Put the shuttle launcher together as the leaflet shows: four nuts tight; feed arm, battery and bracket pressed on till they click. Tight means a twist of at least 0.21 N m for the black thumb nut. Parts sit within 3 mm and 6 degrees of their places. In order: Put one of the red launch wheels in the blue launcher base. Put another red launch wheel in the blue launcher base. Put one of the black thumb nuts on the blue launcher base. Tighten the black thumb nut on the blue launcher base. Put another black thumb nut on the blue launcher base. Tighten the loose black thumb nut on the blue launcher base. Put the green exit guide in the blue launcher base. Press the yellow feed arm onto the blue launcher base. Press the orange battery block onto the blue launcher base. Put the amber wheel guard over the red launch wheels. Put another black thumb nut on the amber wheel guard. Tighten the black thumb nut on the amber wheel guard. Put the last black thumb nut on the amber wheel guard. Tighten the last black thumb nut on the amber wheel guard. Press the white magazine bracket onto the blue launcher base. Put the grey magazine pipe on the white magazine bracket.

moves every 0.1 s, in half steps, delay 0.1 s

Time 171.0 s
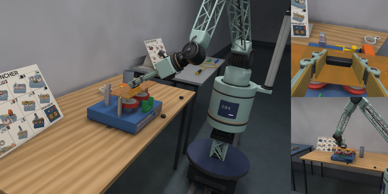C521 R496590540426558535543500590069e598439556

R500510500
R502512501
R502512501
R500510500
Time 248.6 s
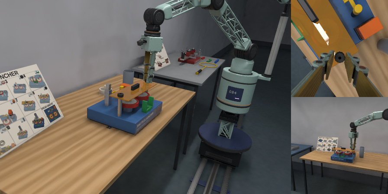C521 R511592574500600501462499593029e601476643

R501500498500582500500
R501500498500584500500
R501500498500584500500
R501500498500584500500
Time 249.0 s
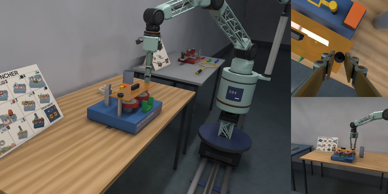C521 R511592574500600500517500598028e601476643

R501500498502584501500
R501500498502584501500
R501500498500584500500
R500500500500584500500
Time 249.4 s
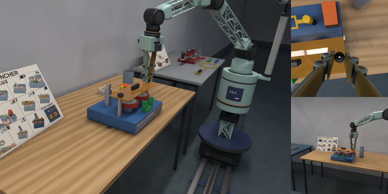C521 R511592574500600501571500570028e601476643

R500500500500582500500
R501500498500582500500
R501500498500584500500
R501500498500584500500
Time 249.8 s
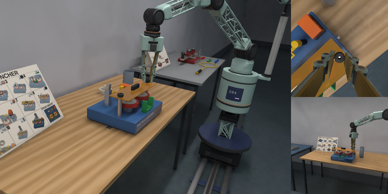C521 R511592574500600501599500517028e601476643

R502500501500584500500
R502500501500584500500
R503500499500584500500
R503500499499584502500
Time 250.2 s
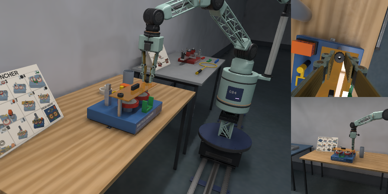C521 R511592574500600501590500456028e601476643

R503500499499584502500
R503500499500584500500
R501500498501584498500
R503500499501582498500
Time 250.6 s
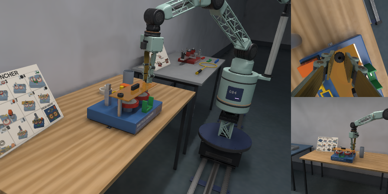C521 R511592574500600500548500412028e601475643

R503500499500582500500
R503500499500584500500
R503500499500584500500
R503500499500584500500
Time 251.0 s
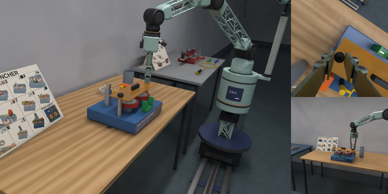C521 R511592574500600500497500400028e601476643

R503498499500584500500
R501498498500584500500
R501500498500582500500
R501498498500564500500
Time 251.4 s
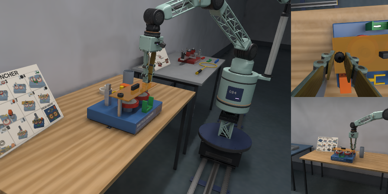C521 R511592574500600500433500426028e601475643

R501498498500542500500
R501498498500530500500
R501498498500528500500
R501498498500528500500
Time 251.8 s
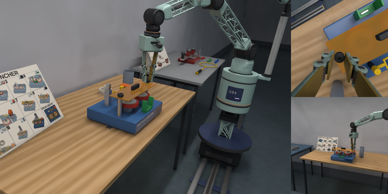C521 R511592574500600500412500453028e601475643

R501500498500528500500
R501498498500538500500
R501498498500560500500
R501498498500568500500
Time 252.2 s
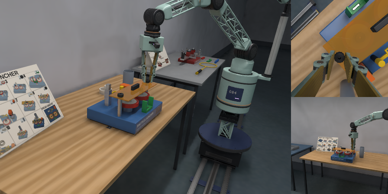C521 R511592574500600500403500477028e601475643

R501498498500552500500
R501498498500534500500
R501498498500528500500
R501498498500528500500
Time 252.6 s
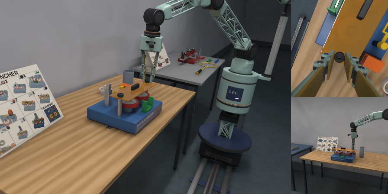C521 R511592574500600500401500516028e601476643

R501498498500526500500
R501498498500532500500
R501500498500552500500
R501500498500566500500
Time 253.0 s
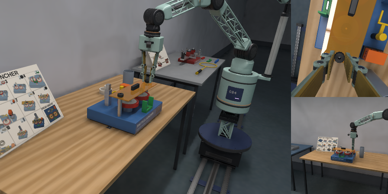C521 R511592574500600501406500533028e601476643

R501500498500548500500
hold
hold
hold
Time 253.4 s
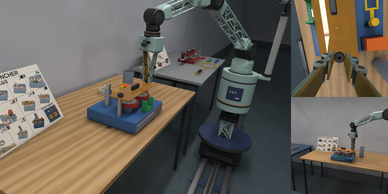C521 R511592574500600501424500565028e601476643

R501498498500494500510
R501498498500484500509
R501498498498456499500
R501500498498430499500
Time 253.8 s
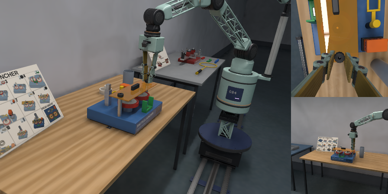C521 R511592574500600501419500559033e601476643

R499500502500418500500
R500500500500418500500
R500500500500418500500
R500500500500418500500
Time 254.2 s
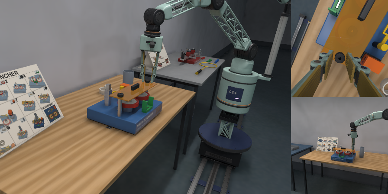C521 R511592573500600500400500504037e601475643

R500500500500418500500
R500500500500418500500
R500500500500418500500
R500500500501418498500
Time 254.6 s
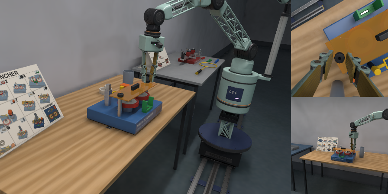C521 R511592574500600500412500453037e601475643

R500498500501418498500
R500502500500418500500
R500502500500418500500
R500500500500418500500
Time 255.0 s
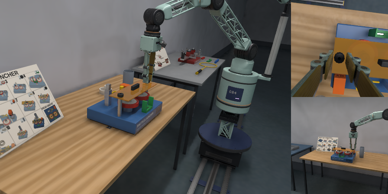C521 R511592574500600500461500408037e601476643

R500500500500418500500
R500498500500420500500
R500500500500418500500
R500502500500418500500
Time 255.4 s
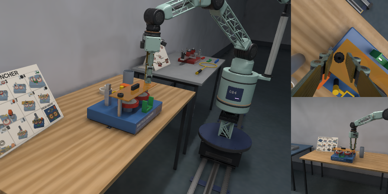C521 R511592573500600500520500402037e601475643

R500500500500426500500
R500498500500456500500
R500500500
hold
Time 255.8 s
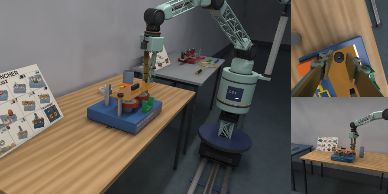C521 R511592574500600500559500419037e601475643

R500500500500500500500
hold
hold
R500500500500506500463
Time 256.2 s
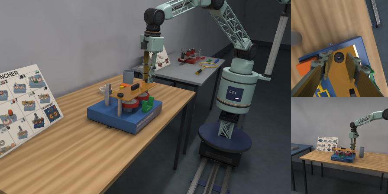C521 R511592574500600500559500419037e601475643

R500500500500518500500
R500500500500542500500
R500500500500566500500
R501500498500580500500
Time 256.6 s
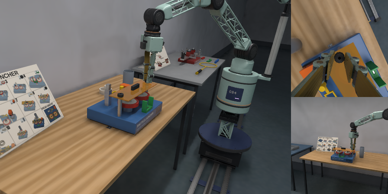C521 R511592574500600500541500409029e601475643

R501500498500582500500
R501500498500582500500
R500500500500582500500
R500500500500566500500
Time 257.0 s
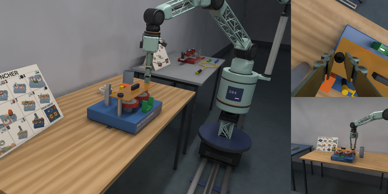C521 R511592574500600500482500402028e601476643

R500500500500500500500
hold
hold
hold
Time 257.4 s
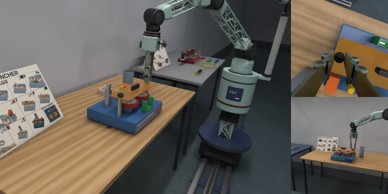C521 R511592574500600500475500403028e601475643

hold
R500500500500504500500
R500500500500522500500
R500500500500540500500
R500500500500550500500
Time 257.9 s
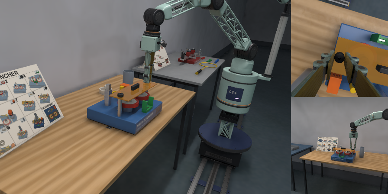C521 R511592574500600500465500406028e601475643

R500500500500548500500
R500500500500532500500
hold
hold
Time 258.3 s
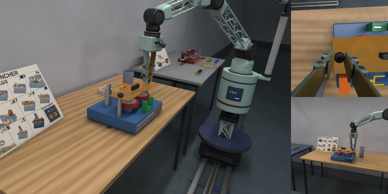C521 R511592574500600500440500420028e601476643

hold
R500500500500534500500
R500500500500568500500
R500500500500584500500
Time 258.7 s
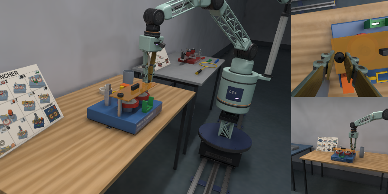C521 R511592574500600500428500431028e601476643

R500500500500584500500
R500500500500584500500
R500500500500584500500
R500500500500570500500
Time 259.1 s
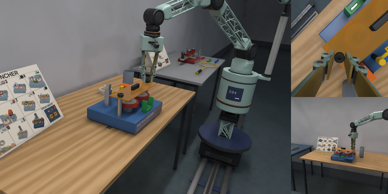C521 R511592574500600500403500477029e601476643

R500500500500548500500
R500500500500488500500
R500500500500472500500
hold
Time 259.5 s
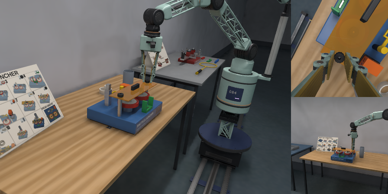C521 R511592574500600500400500504028e601476643

hold
hold
R500500500500518500500
R500500500500540500500
R500500500500554500500
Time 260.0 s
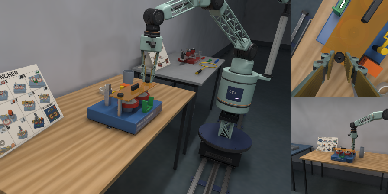C521 R511592574500600500400500506028e601476643

R500500500500552500500
R500500500500536500500
hold
hold
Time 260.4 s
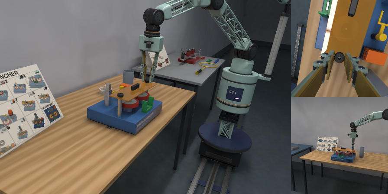C521 R511592574500600500406500534029e601476643

hold
R500500500500502500516
hold
hold
hold
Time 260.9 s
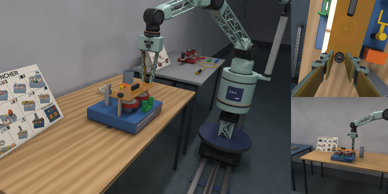C521 R511592574500600500406500535039e601476643

hold
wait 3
R500492500
R500484500
R500468500
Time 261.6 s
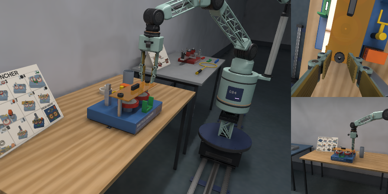C521 R511592574500600500406500535045e601476643

R500458500
R500452500
R500454500
R500464500
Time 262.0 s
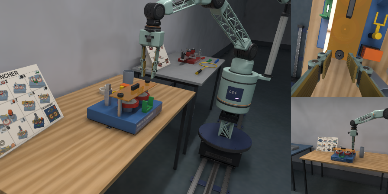C521 R511584574500600500406500535045e602473644

R500476500
hold
hold
hold
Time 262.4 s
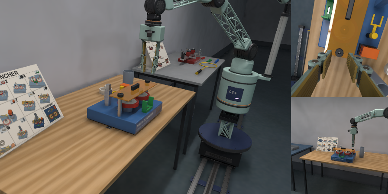C521 R511578574500600500406500535045e603472645

hold
hold
B505500500
B513500500
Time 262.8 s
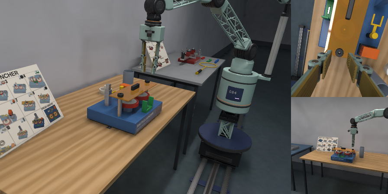C521 R511578574500600500406500535045e603472645

B522500500
B531499500
B540499500
B548500500
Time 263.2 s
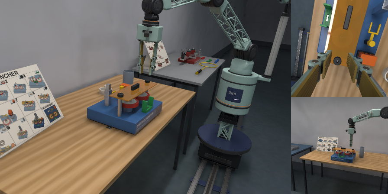C521 R506578565500600500406500535045e599472637

B554500501
B559499501
R500500500 B564499500
B567500500
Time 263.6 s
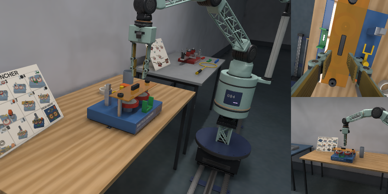C521 R497578544500600500406500535045e590472618

B568500500
B568499501
B567499500
B565499500
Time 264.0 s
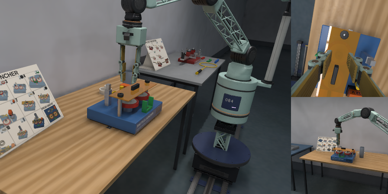C521 R484578518500600500406500535045e578472592

B560499500
B556499501
B550500501
B543500500
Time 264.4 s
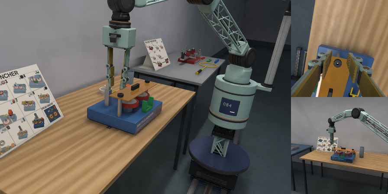C521 R475578498500600500406500535045e566472569

B534499500
B525499500
B517500500
hold
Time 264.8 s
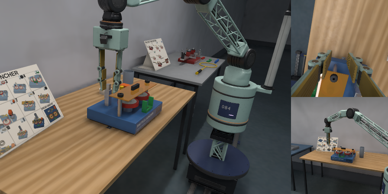C521 R468578484500600500406500535045e560472555

hold
hold
hold
hold
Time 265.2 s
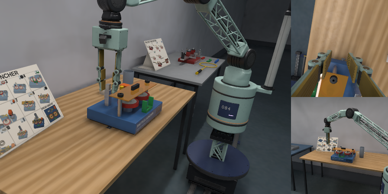C521 R468578482500600500406500535045e559472554

hold
R499500511500500500510
R496502525500498500500
R491504549500496500500
R489506571500496500500
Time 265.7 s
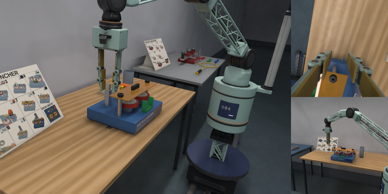C521 R467578485500600500406500534045e559471555

R484506595500494500500
R481504614500492500500
R480508624500492500500
R480508629501492498500
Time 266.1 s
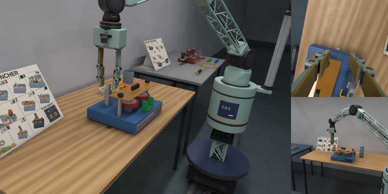C521 R464580503500600500405500530055e559462566

R480510629501490498500
R480512629503490499500
R480514629503492499500
R478520628503492499500
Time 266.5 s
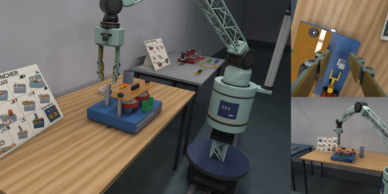C521 R460582527500600499403501524055e557454581

R478528628503492499500
R480534624504492502500
R481540622504492502500
R481542622504492500500
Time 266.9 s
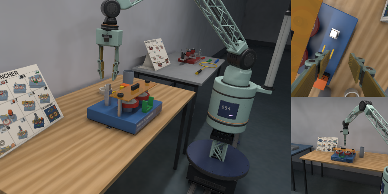C521 R456587553501600499402501518055e554451595

R481544622503492499500
R480544620502492501500
R481544622502492501500
R481544622504492502500
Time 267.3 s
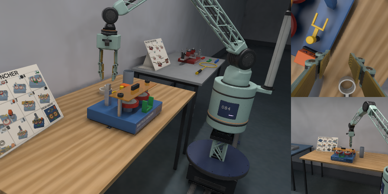C521 R452597582500600499401501511055e549452608

R479546622504492502500
R482542621504492502500
R479542622502492501500
R481544622503492499500
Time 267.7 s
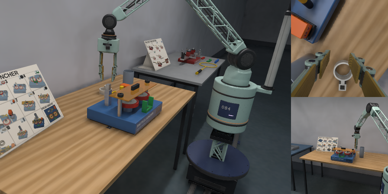C521 R448606607500600499400500505055e544455621

R480544620504492502500
R481540614504492502500
R485534597504494502500
R487530579502496501500
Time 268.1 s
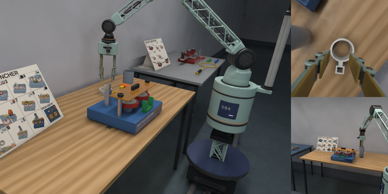C521 R444615632501600499400501499055e538461635

R494518553504496502500
R494512535
hold
R498500504
